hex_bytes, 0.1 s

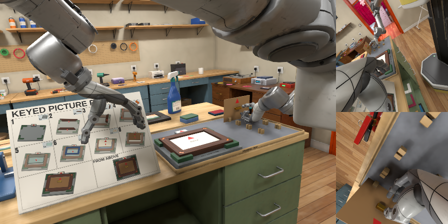R 382 334 1156, -43 -1 90, -2 100 0, 22, tips 15 31 134, 26 69 135, 6 70 135, -11 44 72. L -148 198 542, 0 100 0, -79 0 -61, 104, tips 7 24 126, 25 -126 126, 7 -127 126, -11 -127 123. Base. Camera 1266, -2 26 96, 100 7 0

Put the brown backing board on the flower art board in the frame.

7F87FF8508187FF7F1CA3800800800800800800800800800800800800800800800800800800010800800800800800800800800800800800800800800800
